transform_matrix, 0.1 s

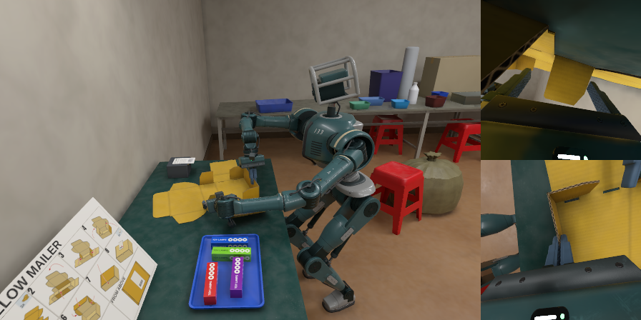R 430 44 63, 0 24 -97, 100 2 0, 2. L 614 122 44, -2 -93 -37, 100 1 -8, 110. Base. Camera 765 1159 672, -22 -89 -39, -97 26 -4
right matrix: -0.019 1.000 -0.002 0.430 0.970 0.019 0.241 0.044 0.241 0.002 -0.970 0.063; gripper: 0.002
left matrix: -0.084 0.996 -0.018 0.614 0.371 0.014 -0.929 0.122 -0.925 -0.085 -0.370 0.044; gripper: 0.110
base: 0.000 0.000 0.000

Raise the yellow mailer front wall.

right matrix: -0.021 1.000 -0.004 0.431 0.970 0.021 0.243 0.044 0.243 0.001 -0.970 0.060; gripper: 0.000
left matrix: -0.132 0.991 -0.036 0.607 0.339 0.011 -0.941 0.122 -0.931 -0.137 -0.337 0.052
